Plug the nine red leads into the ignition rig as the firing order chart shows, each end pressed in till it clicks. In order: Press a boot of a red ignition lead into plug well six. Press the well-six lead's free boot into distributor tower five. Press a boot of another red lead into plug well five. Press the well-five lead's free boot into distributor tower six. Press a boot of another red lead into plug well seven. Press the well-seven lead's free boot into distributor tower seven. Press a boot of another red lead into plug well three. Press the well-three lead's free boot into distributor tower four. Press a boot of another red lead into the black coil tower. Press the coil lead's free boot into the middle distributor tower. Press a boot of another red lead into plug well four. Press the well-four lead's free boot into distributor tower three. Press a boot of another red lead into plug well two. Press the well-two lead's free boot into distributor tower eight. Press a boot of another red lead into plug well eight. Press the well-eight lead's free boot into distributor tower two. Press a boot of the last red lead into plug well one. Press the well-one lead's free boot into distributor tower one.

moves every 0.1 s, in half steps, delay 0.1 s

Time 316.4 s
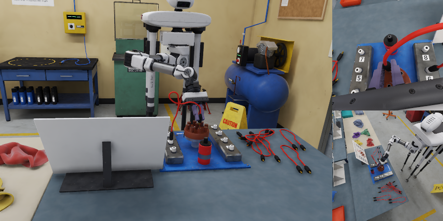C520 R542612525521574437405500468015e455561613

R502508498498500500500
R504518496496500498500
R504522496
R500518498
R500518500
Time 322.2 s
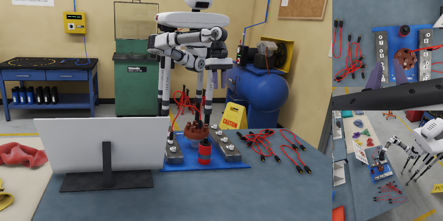C520 R562576532508597475405500468025e487538602

hold
R527516488506482502503
R557534476512464505500
R576548467517448511500
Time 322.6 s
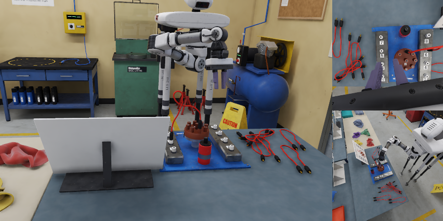C520 R563577532509597477407500464025e489539600

R580548467519440515500e593524428
R582546467519436517500e608522431
R580546467517436517500e614522438
R580548467515436519500e625522446
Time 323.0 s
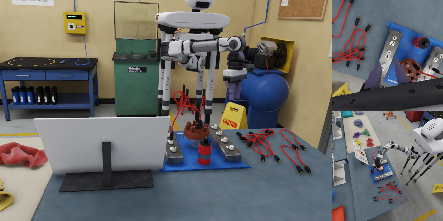C520 R582588524505600496433500426028e514546582

R580548467511434521500e629520457
R580548467508434524500e634520467
R580546467506434526500e639522479
R580546465502436526500e638522491
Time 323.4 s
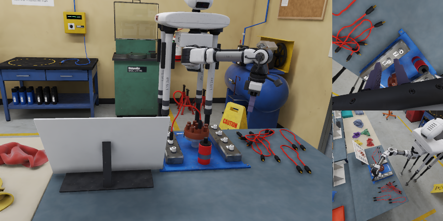C520 R596596518492600503468501405028e534550576

R580548465500436526500e638526503
R580546465498434524500e631528513
R580546465494434524500e628532520
R580546465490434525500e616530528
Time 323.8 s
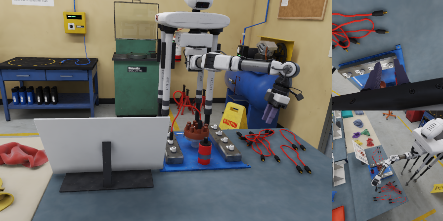C520 R613606511474596497515501401028e564555575

R580546465487434523500
R582546463485434521500
R582548463481434519500
R582548463479434517500
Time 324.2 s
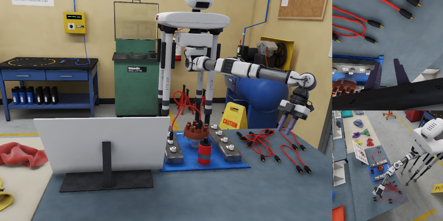C520 R629616504464590476558501418028e586563582

R580546463479434515500
R582548463477434514500
R580552465477434510500
R564560470476438506500
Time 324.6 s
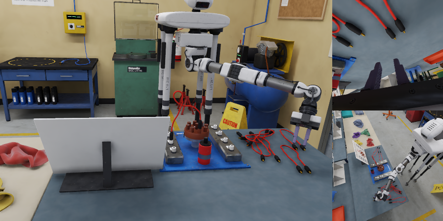C520 R646626497472581448588501453028e595570587

R547568477478446503500e461514479
R523568488486462501500
R510558497494478498500
R500536500
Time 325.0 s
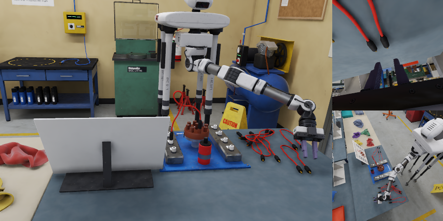C520 R656640492492571430599501490028e589575583

hold
hold
hold
R504522500494500500503
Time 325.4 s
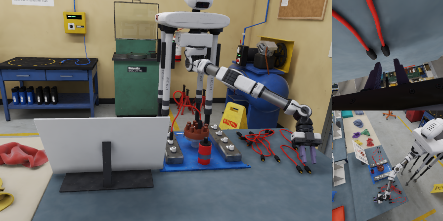C520 R656643492494570429600500492028e588576583

R504542502492502501500
R504548502494502500500
R500532496496502500470
R500518498
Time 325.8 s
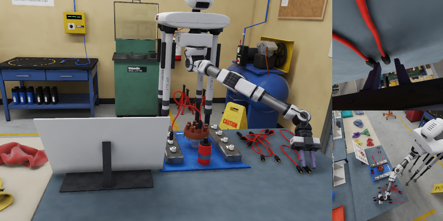C520 R657649492493568427600500491031e591581585

hold
hold
hold
hold
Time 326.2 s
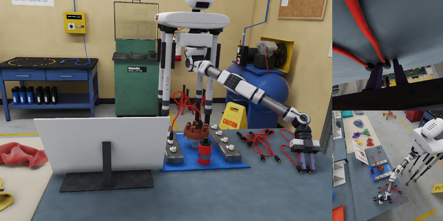C520 R657651492494567426600499491018e592583586

R498496502502500502500
R495464508508504499500
R493424518518510497500
R488392537532518496500e479422485
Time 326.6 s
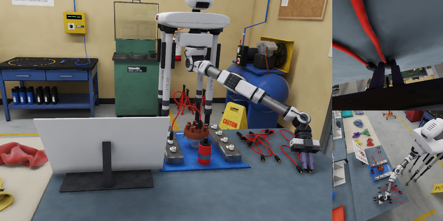C520 R657647493492570429599500489015e589578584

R486384555546524493500e489422493
R482380561551528489500e494428496
R480382563553530486500
R480382565553530482500
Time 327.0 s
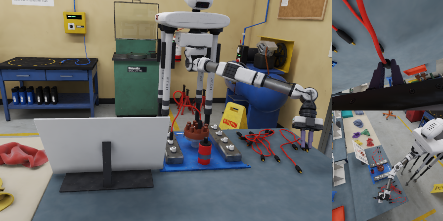C520 R654626503488586451597499475015e587566582

R480382567553530480500
R478382568553532478500
R476388568550534475500
R470402564546540471500e437458480
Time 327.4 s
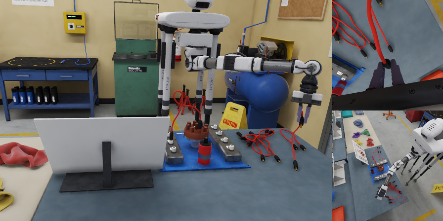C520 R650603516494599487589499455015e586556583

R464418561540546471500e400466471
R456440555532554472500
R451460549526558474500
R449478541520560475500
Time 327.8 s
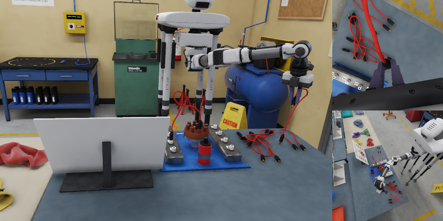C520 R643586528515598512570498429015e567549577

R448492537517562477500e351516492
R444508534511564479500e352514504
R444518530507566484500e363512515
R442530526505568486500e373510524
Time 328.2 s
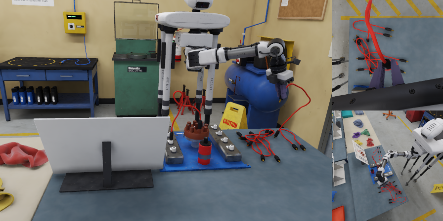C520 R632584536536593511533499405015e536552575

R441538522503568488500e386506532
R441544518501566490500e398498537
R441546518499566492500e412488540
R441548518498566494500e427480541
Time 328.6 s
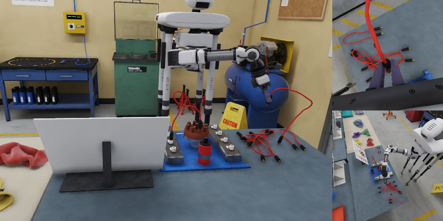C520 R620591540545589492485499401015e512553581

R441546518498566494500e439474540
R441546514498568494500e450472537
R439548510498568494500e460476533
R432548502493566492500e470486528
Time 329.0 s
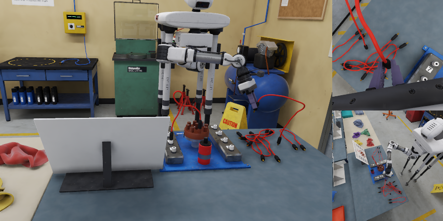C520 R608601544539587470441499420015e499548590

R425546491491566493500e470494524
R416546471487564491500e471510520
R409544454483560491500e469524518
R408542442482552493500e471534514
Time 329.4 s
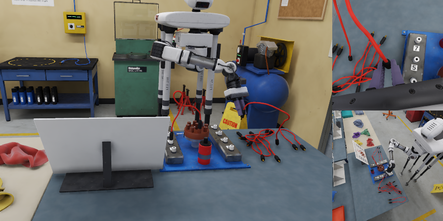C520 R592611541525582449411500455015e492547595

R418540441482540495500e477540510
R445544458488526497500e484540503
R472546478494512498500e496538496
R491532493496504500500e498522496
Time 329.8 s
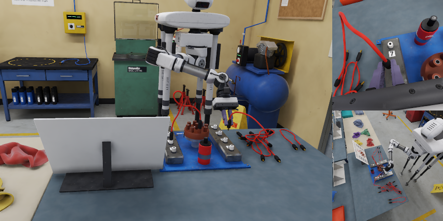C520 R576620531511575435401500483015e486554597

hold
R500500502500500500500
hold
hold
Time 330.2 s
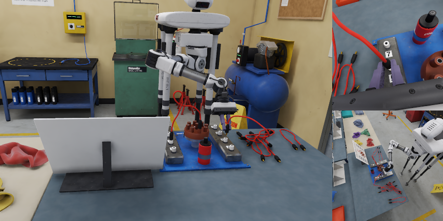C520 R575624530510574433401500485015e486557597

hold
hold
hold
hold
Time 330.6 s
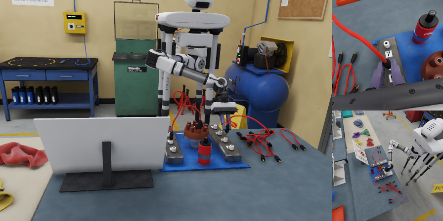C520 R575624530510574434401500485015e486557597

hold
hold
hold
hold
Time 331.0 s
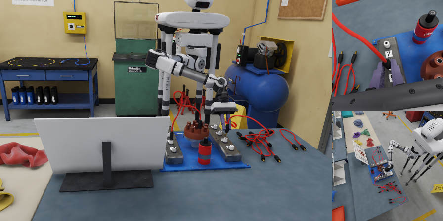C520 R575624530510574434401500485015e486557597

hold
hold
hold
hold
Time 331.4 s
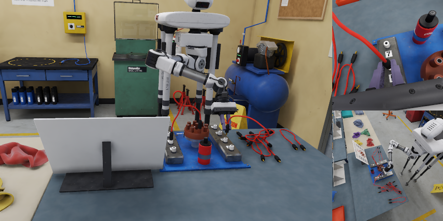C520 R575624530510574434401500485015e486557597

hold
hold
R500506496500500498500
R498512494502500494500
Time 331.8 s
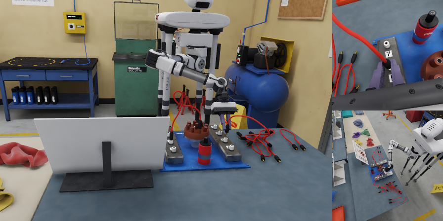C520 R575624530510574434401500485015e486557597

R498514494
R498514498500500498500
R500514500
R500514500
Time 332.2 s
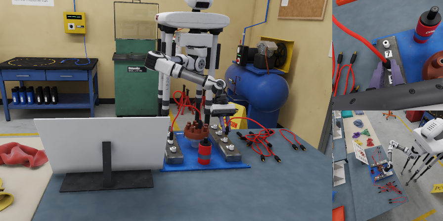C520 R574627529512574434401502485015e485560597

R500516500
R500522500
R502530498
R502534496e506516494
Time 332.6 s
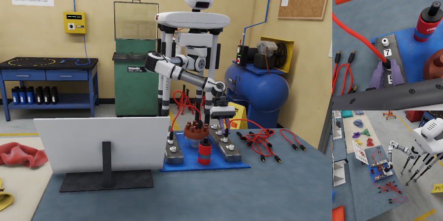C520 R574630529512574434401502485015e485562597

R502528494
R502518496
R502508496
R502500498
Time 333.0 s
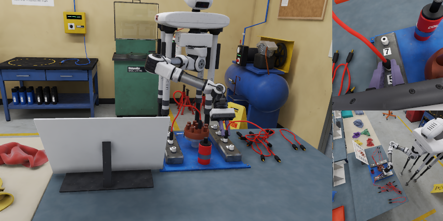C520 R574632529511573433401502485015e486563596

R502498500
hold
hold
hold
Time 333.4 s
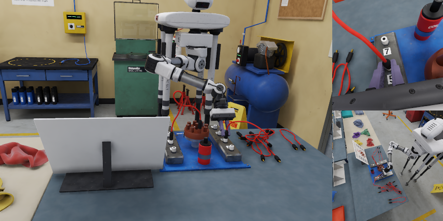C520 R574632529511574434401502485015e486563596

R502498500500500500510
hold
hold
hold
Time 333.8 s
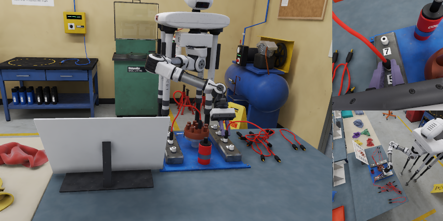C520 R574632529511574434401501485015e486563596

R500498500
hold
hold
R497484516
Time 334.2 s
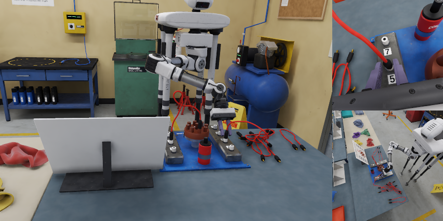C520 R575632529511574434401502485025e486563596

R494462534502502500500
R503444552514514501500e508448501
R520440559528526504500e541438477
R561464544542536503500e582460440
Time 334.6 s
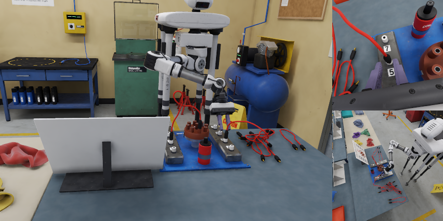C520 R574625535509576436401502489025e485558598

R598500522550542499507e623500414
R621522508552544495500e644526410
R623528504552544493500e639540427
R623526504549544489500e627550446
